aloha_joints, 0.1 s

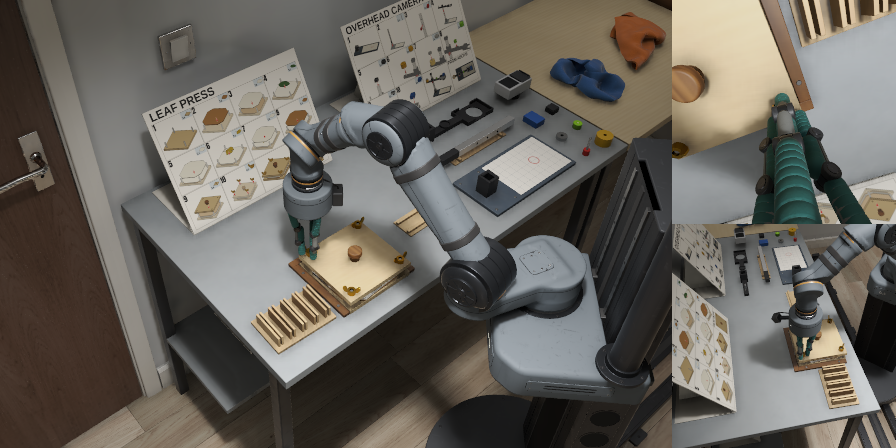R joints -28 62 35 96 -16 57 155, 525 -149 862, 0 -1 -100, 40 92 -1, 17. Torso joints 693. Base. Camera 376 953 2057, 6 -70 -71, -100 -9 1
[-0.486, 1.078, 0.618, 1.672, -0.275, 0.987, 2.704, 0.13, 0.693, 0.000, 0.000, 0.000]

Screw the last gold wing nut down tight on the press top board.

[-0.492, 1.090, 0.619, 1.683, -0.265, 0.969, 2.707, 0.07, 0.692, 0.000, 0.000, 0.000]
